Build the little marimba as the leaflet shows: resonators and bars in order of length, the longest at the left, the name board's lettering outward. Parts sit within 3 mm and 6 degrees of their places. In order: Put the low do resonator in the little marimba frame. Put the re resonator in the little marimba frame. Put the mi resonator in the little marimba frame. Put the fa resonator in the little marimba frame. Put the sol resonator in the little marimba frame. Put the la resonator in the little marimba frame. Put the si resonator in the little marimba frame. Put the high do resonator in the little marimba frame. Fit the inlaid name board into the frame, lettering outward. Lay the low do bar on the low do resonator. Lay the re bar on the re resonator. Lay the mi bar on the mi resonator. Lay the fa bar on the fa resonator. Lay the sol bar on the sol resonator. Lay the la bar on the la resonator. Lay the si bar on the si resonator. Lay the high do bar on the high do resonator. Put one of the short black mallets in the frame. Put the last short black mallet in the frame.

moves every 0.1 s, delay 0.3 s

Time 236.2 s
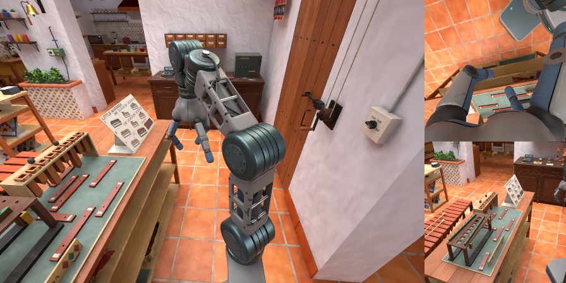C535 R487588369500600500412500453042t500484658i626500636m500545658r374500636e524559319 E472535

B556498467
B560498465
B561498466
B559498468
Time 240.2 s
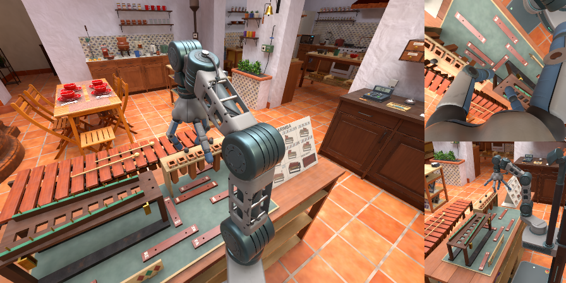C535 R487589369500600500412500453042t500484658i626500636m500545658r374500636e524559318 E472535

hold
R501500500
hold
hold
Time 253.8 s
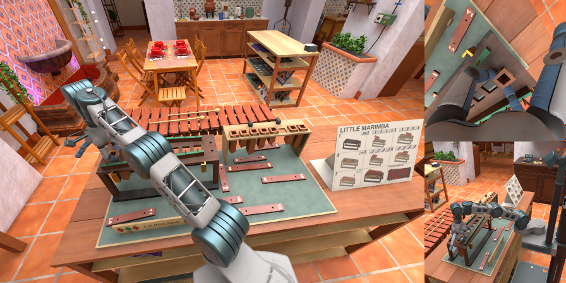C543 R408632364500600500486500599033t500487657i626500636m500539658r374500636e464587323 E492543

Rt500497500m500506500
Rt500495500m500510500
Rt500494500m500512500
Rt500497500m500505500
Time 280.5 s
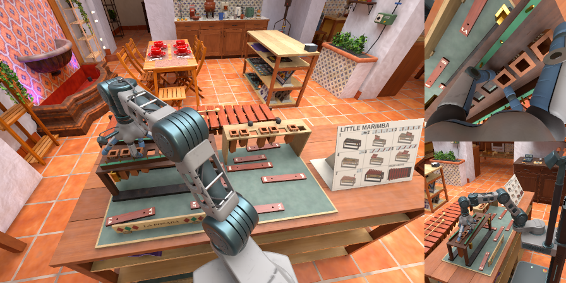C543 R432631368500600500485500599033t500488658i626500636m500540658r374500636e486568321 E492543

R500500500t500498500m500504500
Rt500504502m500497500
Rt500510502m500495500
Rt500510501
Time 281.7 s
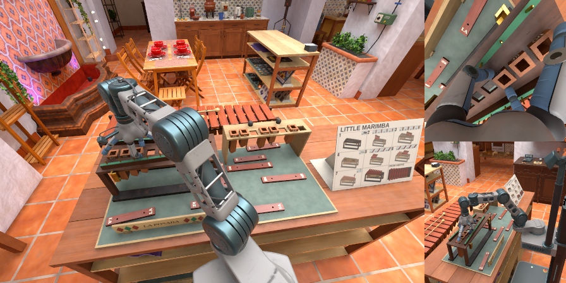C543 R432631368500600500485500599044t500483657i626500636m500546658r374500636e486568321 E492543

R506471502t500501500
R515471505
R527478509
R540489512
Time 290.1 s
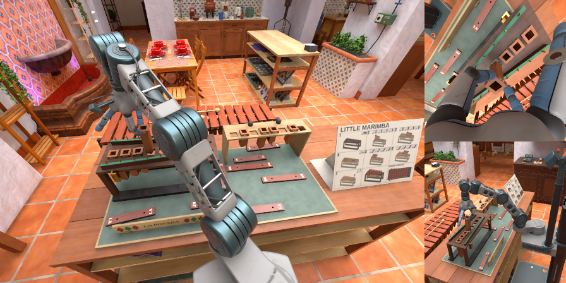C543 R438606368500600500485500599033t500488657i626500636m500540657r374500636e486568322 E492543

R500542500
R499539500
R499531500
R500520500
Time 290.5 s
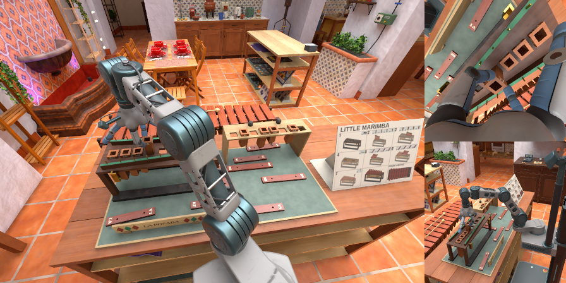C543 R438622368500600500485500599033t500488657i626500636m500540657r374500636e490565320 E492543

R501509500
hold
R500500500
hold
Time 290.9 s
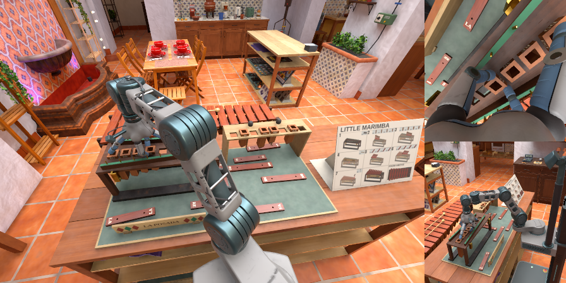C543 R438632368500600500485500599033t500488657i626500636m500540657r374500636e491565319 E492543

hold
Rt500496500m500508500
Rt500494500m500511500
Rt500493500m500511500
Rt500497500m500504500
Rt500501501m500497500
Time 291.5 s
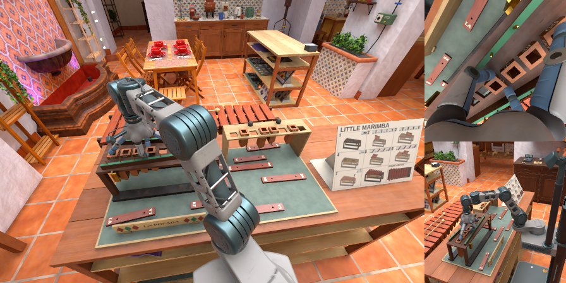C543 R438632369500600500485500599041t500485657i626500636m500545657r374500636e491565319 E492543

R500500499t500504501m500495500
Rt500507501
Rm500497500
Rt500500499m500499500
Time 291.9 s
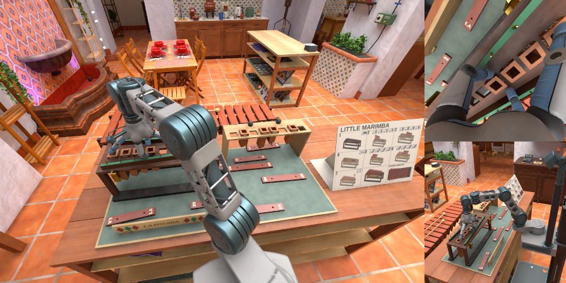C543 R438632368500600500485500599044t500484658i626500636m500547657r374500636e491565320 E492543

Rt500497499
Rt500495499
Rt500497500
hold
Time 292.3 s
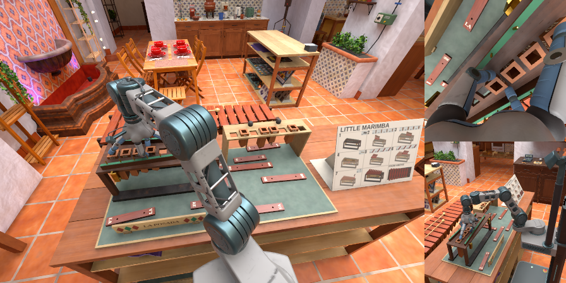C543 R438632368500600500485500599039t500487657i626500636m500545657r374500636e491565319 E492543

R500493500
R500480500
R505471501
R514470504
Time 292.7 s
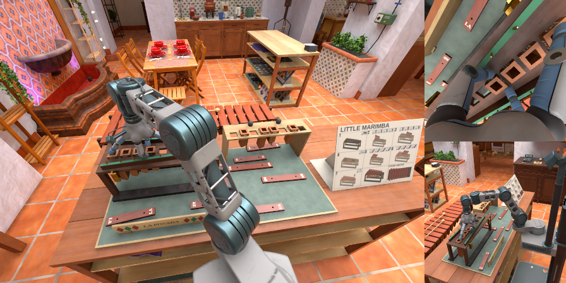C543 R438631368500600500485500599042t500484657i626500636m500545657r374500636e491565319 E492543

R526478508
R537488510
R545496512
R550499514
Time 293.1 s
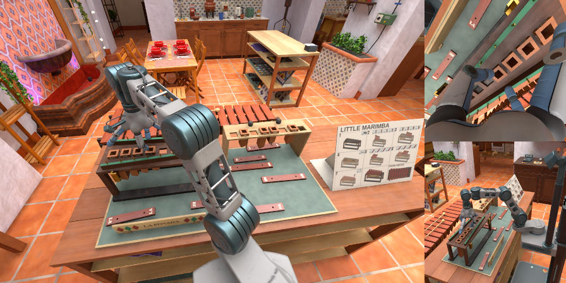C543 R443619370500600501485499599042t500484657i626500636m500545657r374500636e494564319 E492543

R552500515
R553500515
R553500514
R553500514
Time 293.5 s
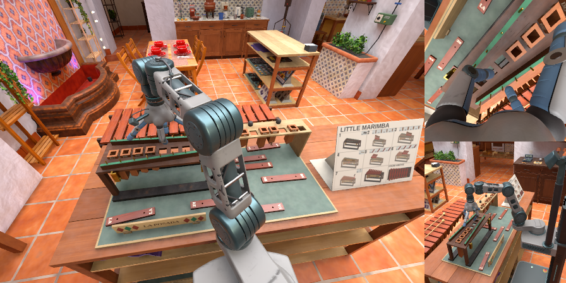C543 R463618376499600500485499599042t500484657i626500636m500545657r374500636e507560318 E492543

R553499515
R553499515
R553500515
R552500514
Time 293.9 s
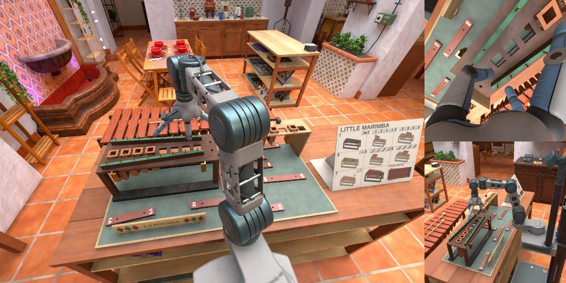C543 R486618382499600500485499599042t500484657i626500636m500545657r374500636e519558318 E492543

R553500514
R553500515
R553500515
R552500515
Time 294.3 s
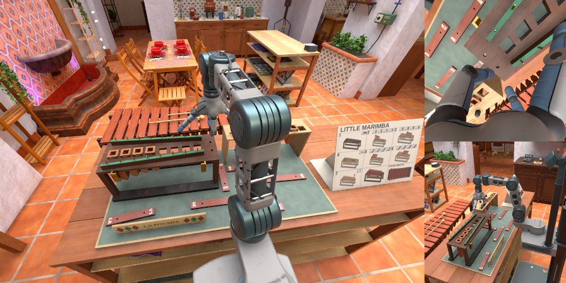C543 R506618388499600500485500599042t500484657i626500636m500545657r374500636e527558318 E492543

R552499514
R552499515
R552500515
R552500515
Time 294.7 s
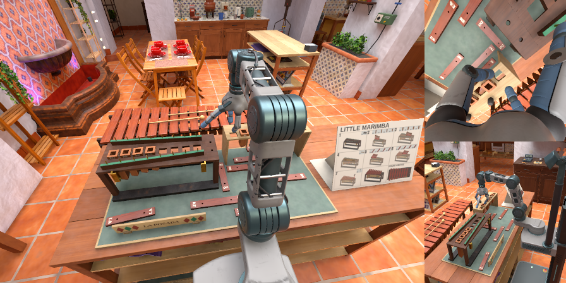C543 R531618395500600500485500599042t500484657i626500636m500545657r374500636e538558323 E492543

R548503513
R541508511
R529515509
R516521505
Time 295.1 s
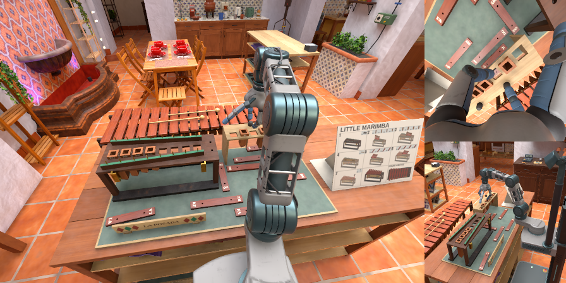C543 R553619401500600500485500599042t500484657i626500636m500545657r374500636e547561329 E492543

R506518502
R501509500
hold
hold
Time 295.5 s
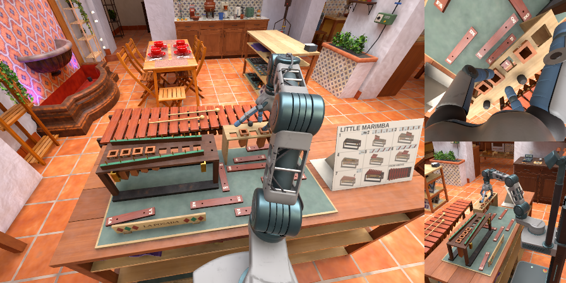C543 R561627403499600500485500599042t500484657i626500636m500545657r374500636e551562332 E492543

R500506500
R500513501
R500515500
R499512500
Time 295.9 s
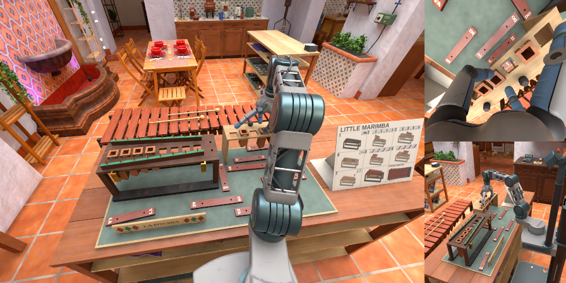C543 R561628403500600500485500599042t500484657i626500636m500545657r374500636e551562332 E492543

R499507500
R500502500
hold
hold
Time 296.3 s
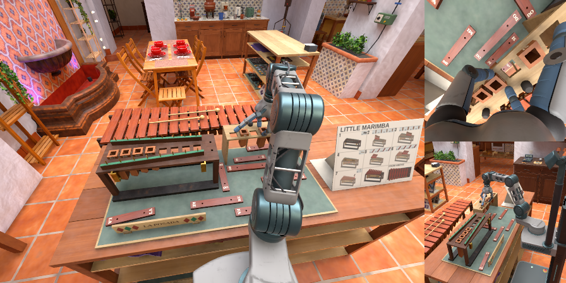C543 R561633403500600500485500599042t500484657i626500636m500545657r374500636e551562332 E492543

hold
Rt500504500m500494500
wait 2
Rt500503500m500496500
Rt500504500m500494500
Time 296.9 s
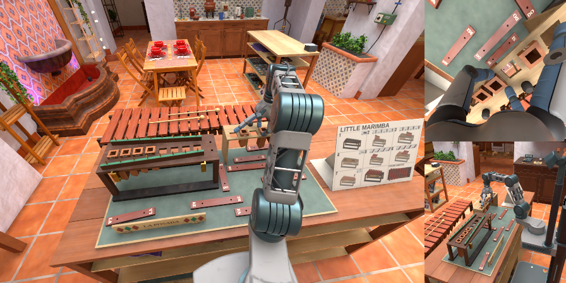C543 R561633403500600500485500599038t500486657i626500636m500542657r374500636e551562332 E492543

Rt500505499m500492499
Rt500506499m500490498
Rt500506497m500488497
Rt500506496m500487496
hold
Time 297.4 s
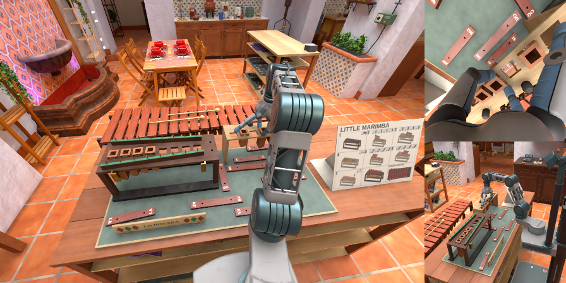C543 R561633403500600500485500599033t500488658i626500636m500540658r374500636e551562332 E492543

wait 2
R500486500
R500471500
R500461500
R500457500
R500455500
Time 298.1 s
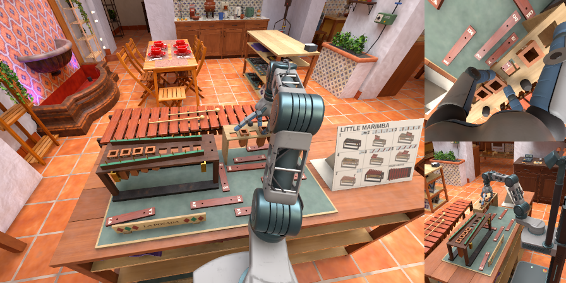C543 R561627403500600500485500599033t500488658i626500636m500540658r374500636e551562332 E492543

R499455500
R496459498
R491466496
R479477491
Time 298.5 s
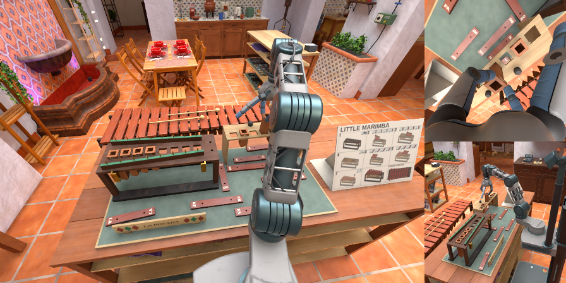C543 R561608403500600501485499599033t500488658i626500636m500540658r374500636e551563335 E492543

R467489486
R457496481
R452499479
R450500478
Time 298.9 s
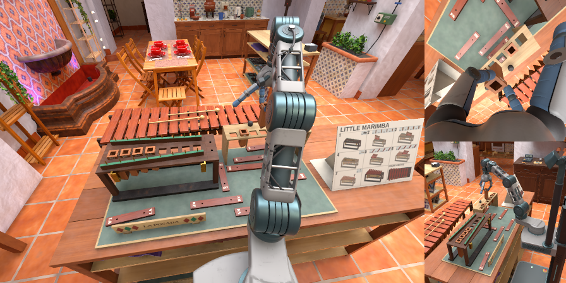C543 R553598400500600500485500599033t500488658i626500636m500540658r374500636e547563334 E492543

R449500477
R449499477
R449499478e484496483
R449500479
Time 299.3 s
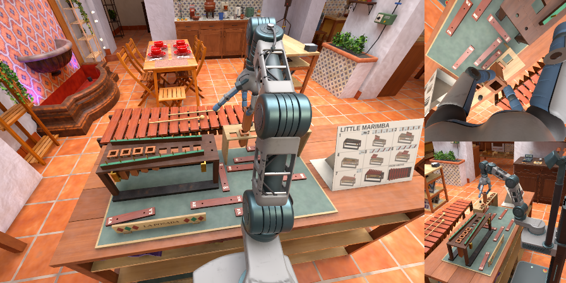C543 R532598390500600501485499599033t500488658i626500636m500540658r374500636e538558323 E492543

R449500481
R447500483
R445500486
R446500489
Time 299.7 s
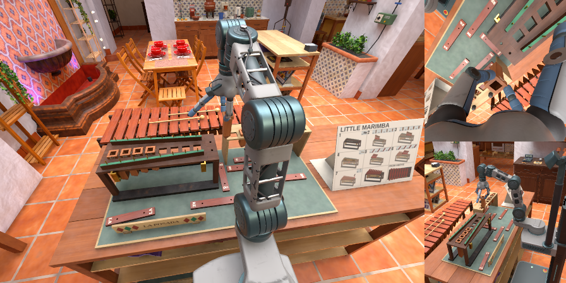C543 R510598381500600501485499599033t500488658i626500636m500540658r374500636e530557316 E492543

R446500491
R445501492
R445501492
R445501492
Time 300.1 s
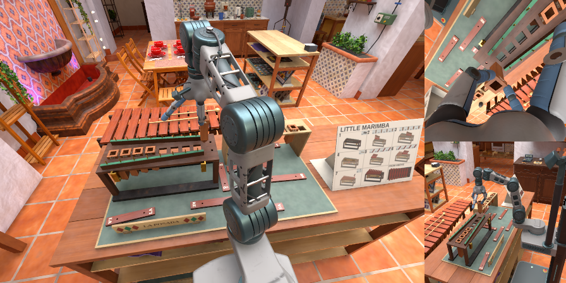C543 R487598376500600500485500599033t500488658i626500636m500540658r374500636e519558316 E492543

R446500492
R450500493
R457502494
R470508496
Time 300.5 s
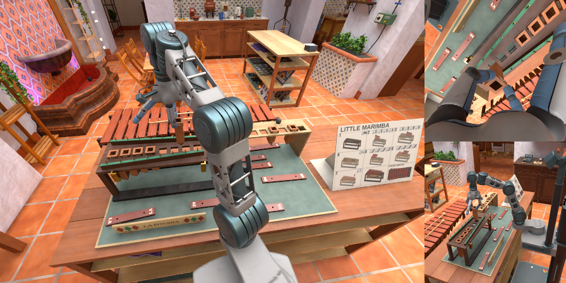C543 R464598373500600500485500599033t500488658i626500636m500540658r374500636e505561320 E492543

R482513498
R493509499
hold
hold
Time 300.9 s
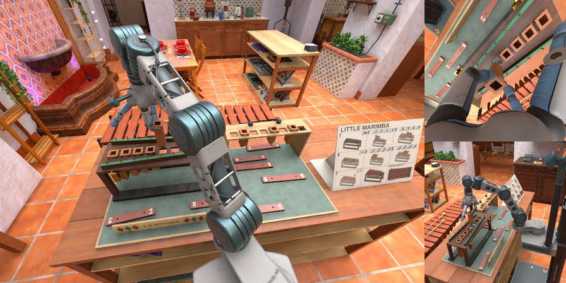C543 R451600371500600500485500599033t500488658i626500636m500540658r374500636e496565322 E492543

R500500500
hold
R501505500
R502513501
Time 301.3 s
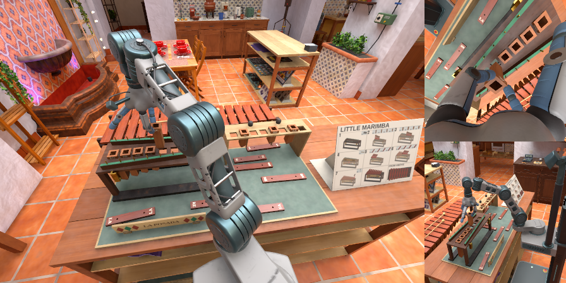C543 R449602370500600500485500599033t500488658i626500636m500540658r374500636e495565322 E492543

R502520502
R501523501
R500527500
R500533499
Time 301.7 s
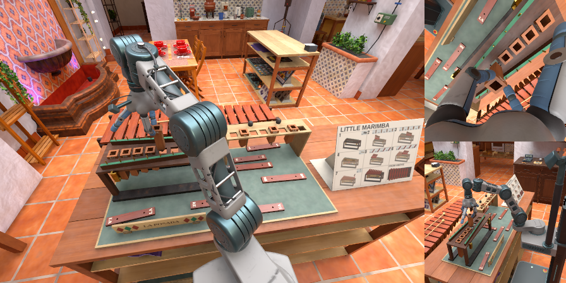C543 R450606371500600500485500599033t500488658i626500636m500540658r374500636e496564321 E492543

R500537499
R500537500
R500531500
R500523500
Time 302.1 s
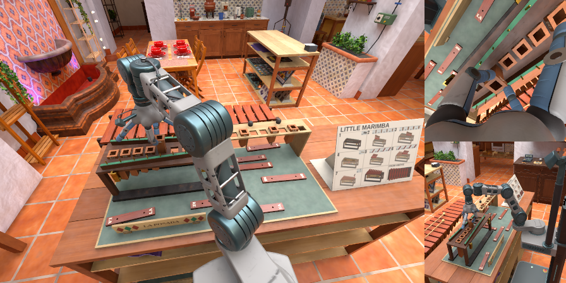C543 R450621371500600500485500599033t500488658i626500636m500540658r374500636e499562319 E492543

R500513499500500500500
R500505500
hold
hold
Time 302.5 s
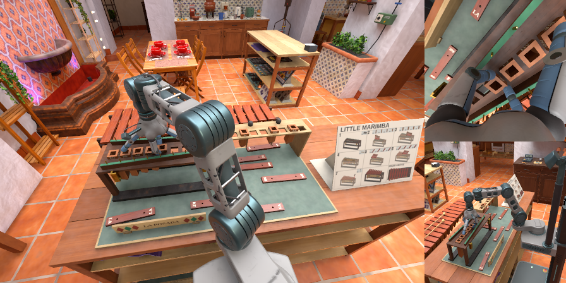C543 R450631371500600500485500599033t500488658i626500636m500540658r374500636e500562319 E492543

hold
Rt500492500m500508500
Rt500489499m500511500
Rt500489499m500512500
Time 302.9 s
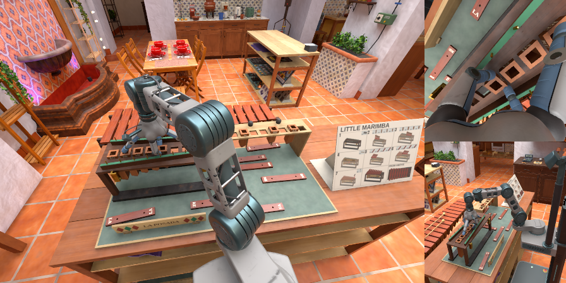C543 R450632371500600500485500599033t500488658i626500636m500540658r374500636e500562319 E492543

Rt500489500m500504500
Rt500493503m500498500
Rt500497505m500495501
Rt500509502m500494501
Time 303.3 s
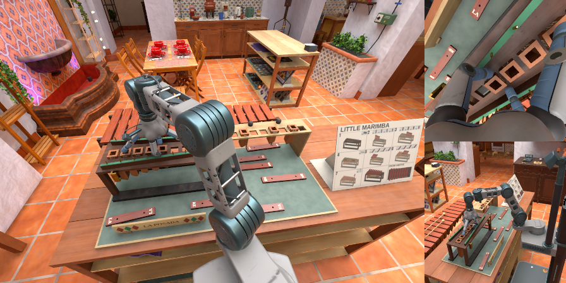C543 R449631371500600500485500599048t500480655i626500636m500547658r374500636e500562319 E492543

Rt500510501m500497500
R500502499t500510501m500501500
Rt500503500
Rt500497499m500503499
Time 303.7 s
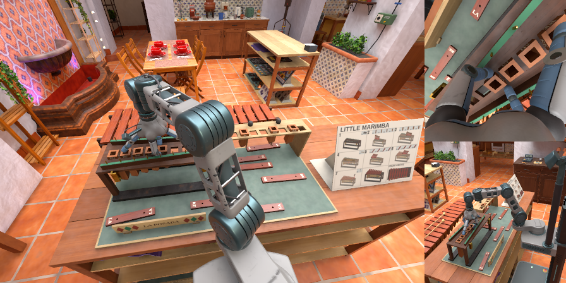C543 R450631371500600500485500599040t500484658i626500636m500542658r374500636e500562319 E492543

Rt500490499m500501500
Rt500490499
R500492500t500494499
R501480499t500495500
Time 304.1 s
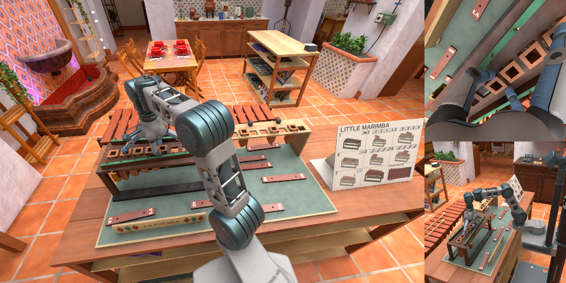C543 R449632371500600500485500599041t500485658i626500636m500545658r374500636e500562319 E492543

R505472500t500500501
R514470503t500504501
R525477507t500505500m500500499
R537488510
